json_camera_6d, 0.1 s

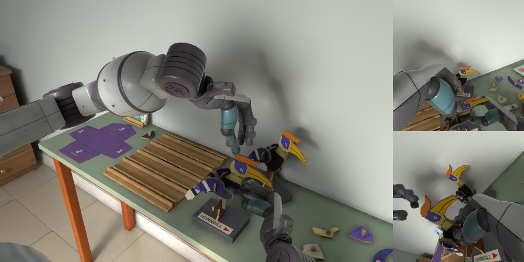R 108 157 835, -75 -34 56, 65 -25 72, 1, tips 21 44 153, 34 64 155, 8 68 154. L 107 28 756, 23 88 41, -57 46 -68, 24, tips 21 -36 153, 33 -80 155, 9 -81 154. Base. Camera 697, 1 -86 -51
{"right": {"position": [0.108, 0.157, 0.835], "rotation": [0.108, -0.905, -0.411, 0.650, -0.249, 0.718], "gripper": 0.001, "thumb": [0.021, 0.044, 0.153], "index": [0.034, 0.064, 0.155], "middle": [0.008, 0.068, 0.154]}, "left": {"position": [0.107, 0.028, 0.756], "rotation": [0.788, 0.078, -0.610, -0.571, 0.462, -0.679], "gripper": 0.024, "thumb": [0.021, -0.036, 0.153], "index": [0.033, -0.080, 0.155], "middle": [0.009, -0.081, 0.154]}, "base": [0.000, 0.000, 0.000]}

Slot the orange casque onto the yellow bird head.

{"right": {"position": [0.108, 0.158, 0.835], "rotation": [0.108, -0.905, -0.411, 0.651, -0.248, 0.718], "gripper": 0.000, "thumb": [0.024, 0.060, 0.148], "index": [0.032, 0.056, 0.152], "middle": [0.008, 0.061, 0.151]}, "left": {"position": [0.104, 0.015, 0.749], "rotation": [0.789, 0.079, -0.610, -0.571, 0.461, -0.679], "gripper": 0.024, "thumb": [0.022, -0.035, 0.153], "index": [0.033, -0.080, 0.155], "middle": [0.009, -0.081, 0.154]}, "base": [0.000, 0.000, 0.000]}
